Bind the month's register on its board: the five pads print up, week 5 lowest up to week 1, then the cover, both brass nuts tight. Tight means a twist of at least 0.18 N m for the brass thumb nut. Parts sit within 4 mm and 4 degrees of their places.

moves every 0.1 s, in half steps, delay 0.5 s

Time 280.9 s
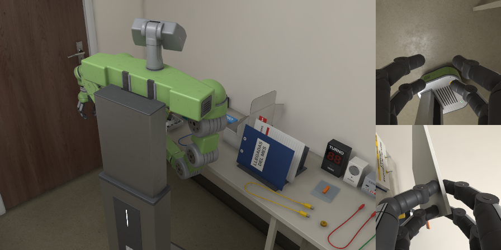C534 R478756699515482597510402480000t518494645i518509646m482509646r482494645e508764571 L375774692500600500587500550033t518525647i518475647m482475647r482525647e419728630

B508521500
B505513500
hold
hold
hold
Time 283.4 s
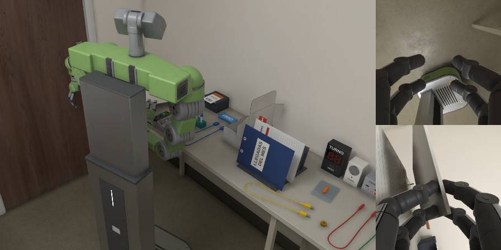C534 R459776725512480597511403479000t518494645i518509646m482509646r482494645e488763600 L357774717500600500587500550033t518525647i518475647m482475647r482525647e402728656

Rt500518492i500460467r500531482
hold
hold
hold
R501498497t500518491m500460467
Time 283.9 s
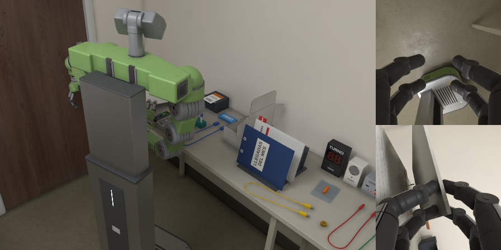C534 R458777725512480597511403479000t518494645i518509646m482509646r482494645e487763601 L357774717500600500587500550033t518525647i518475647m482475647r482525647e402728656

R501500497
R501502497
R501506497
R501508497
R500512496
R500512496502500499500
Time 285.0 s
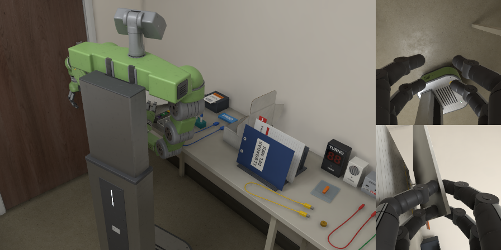C534 R458780725512480597511403479000t518494646i518509646m482508646r482493645e487763602 L357774717500600500587500550033t518525647i518475647m482475647r482525647e402728656

R499502498478496501500
R499502498483498501500
R501500497489500501500
R501500497494500501500t500520490i500462469m500462470
hold
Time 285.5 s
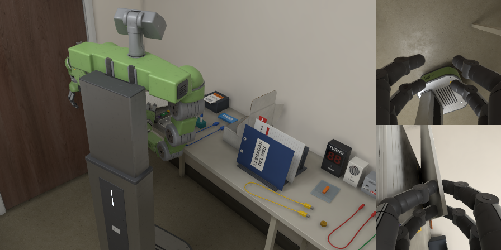C534 R458783725510496599512401494000t518493646i518508646m482508645r482493646e489764598 L357774717500600500587500550033t518525647i518475647m482475647r482525647e402728656

hold
hold
hold
hold
hold
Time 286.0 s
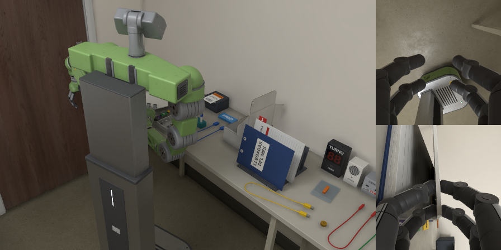C534 R458784725509508599512401507000t518493646i518507645m482507645r482493646e490764597 L357774717500600500587500550033t518525647i518475647m482475647r482525647e402728656

R502498499
Rt500521489i500462470r500533480
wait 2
R501500497496500500500t500511495i500478487m500479487r500518491
R501502497489498501500t500499500i500499500m500499500r500501500
R501502497481498502500i500501500m500501500r500499500
R500502496475498503500t500499500i500502500m500501500r500499500
R500506496470496503500t500499499i500502499m500502499r500499499
R497508495468496502500t500498499i500502499m500502499r500498499
R497506495468496502500t500497499i500503500m500503500r500497499
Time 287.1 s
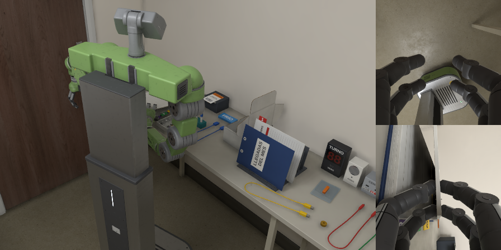C534 R458785725508510599512401509000t518492647i518507645m482507645r482492646e491763597 L357774717500600500587500550033t518525647i518475647m482475647r482525647e402728656

R496506491468496502500i500501501
R497504484473496504500m500500501r500498500
R496502473481496502500m500499500
R496500462489498501500
R496498453t500501500r500501500
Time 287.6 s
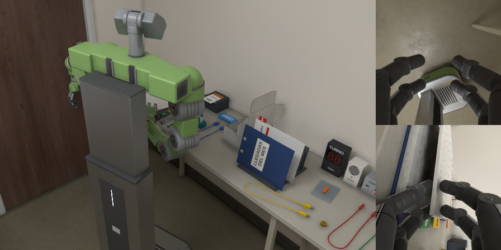C534 R458787724505534594513406533006t518488647i518510645m482510645r482489646e491760598 L357774717500600500587500550033t518525647i518475647m482475647r482525647e402728656

R497488455
R497480460i500502500m500501501r500501500
R496460473m500502501
R498450481i500503500m500503501
R499452489i500502501
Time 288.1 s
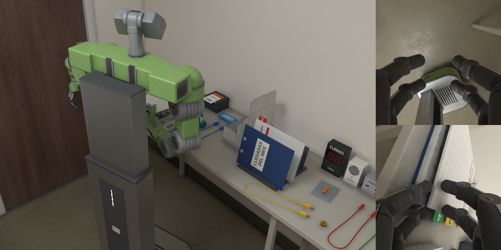C534 R457789718502550587513414549009t518486646i518511646m482511645r482485647e492759595 L357774717500600500587500550033t518525647i518475647m482475647r482525647e402728656

R501468493
R500482496
R499492498
hold
hold
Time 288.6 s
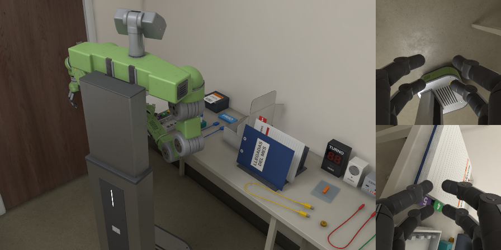C534 R456781711502550587513414549011t518486646i518513646m482513646r482486647e494758590 L357774717500600500587500550033t518525647i518475647m482475647r482525647e402728656

hold
B498497500
B494490500
B489481500
B484473500
B480465500
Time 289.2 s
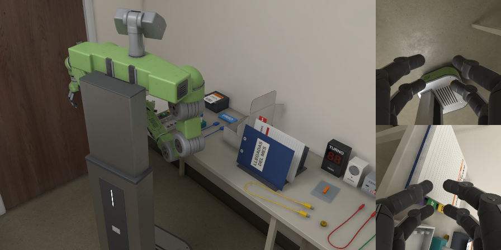C534 R456778711502550587513414549012t518486646i518514647m482514646r482486647e493758591 L357774717500600500587500550033t518525647i518475647m482475647r482525647e402728656

B476458500
B473452501
B470448501
B467444501
B465440500
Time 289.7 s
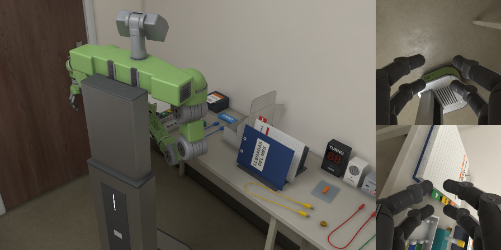C534 R460778702502550587513414549012t518486646i518514647m482514646r482486647e497758583 L361774708500600500587500550033t518525647i518475647m482475647r482525647e405728649

B463437500
B463436500
B463436501
B463436501
B464438501
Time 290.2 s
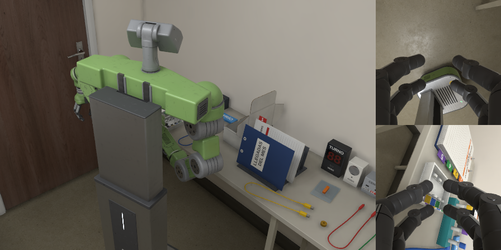C534 R474778672502550587513414549012t518486646i518514647m482514646r482486647e512758551 L376774678500600500587500550033t518525647i518475647m482475647r482525647e420728616

B466441500
B468445500
B470449500
B473454500
B477461500
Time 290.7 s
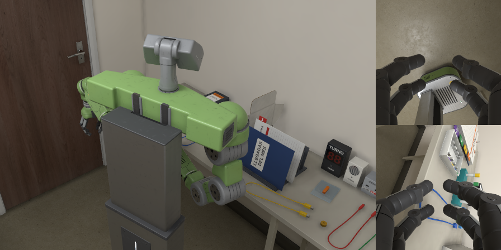C534 R489778641502550587513414549012t518486646i518514647m482514646r482486647e526758524 L391774646500600500587500550033t518525647i518475647m482475647r482525647e434728589

B482468501
B486475501
B490483500
B494491500
hold
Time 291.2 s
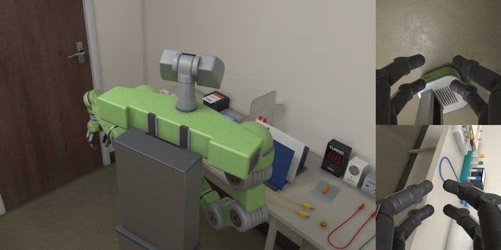C534 R504777611502550587513414549012t518486646i518514647m482514646r482486647e542758492 L405773617500600500587500550033t518525647i518475647m482475647r482525647e449728556

hold
hold
hold
hold
hold
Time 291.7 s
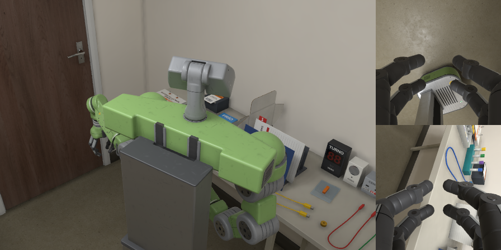C534 R508777603502550587513414549012t518486646i518514647m482514646r482486647e545758483 L409773608500600500586500550033t518525647i518475647m482475647r482525647e453729548

hold
hold
R502498499
R507492497501498497500
R514484493500494496500
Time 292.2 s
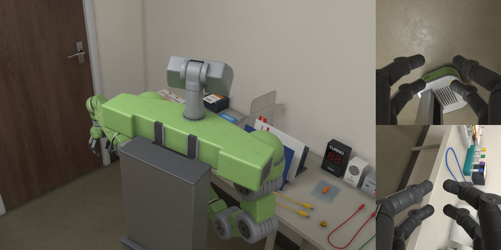C534 R507778603502550587513414549012t518486646i518514647m482514646r482486647e546758483 L409774609500600500586500550033t518525647i518475647m482475647r482525647e453728548

R529472491501488493500
R543458489501484488500
R559444486501478484500
R571434482501474479500
R579426481502470477500
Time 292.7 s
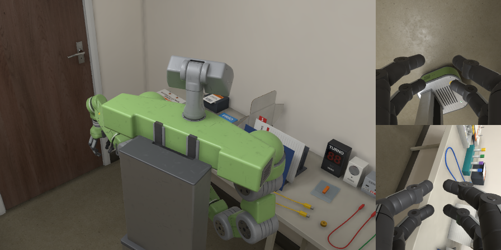C534 R509776603501550587510414549012t518486646i518514647m482514646r482486647e546758483 L409774609500600500586500550033t518525647i518475647m482475647r482525647e453728548

R582422482504470476500
R582424482504470476500
R584428481502468475500
R586432482502468475500
R590436480504468476500
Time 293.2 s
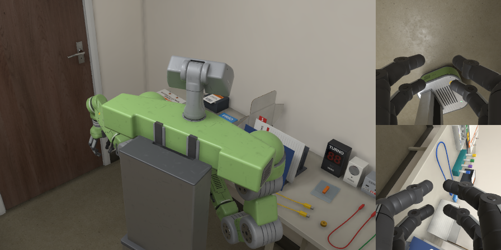C534 R522764600492549587491413549012t518486646i518514647m482514646r482486647e552757478 L409774609500600500586500550033t518525647i518475647m482475647r482525647e453728548

R594444478504468476500
R595450478505470478500
R599456476505470478500
R602462477507468477500
R604464476507468477500
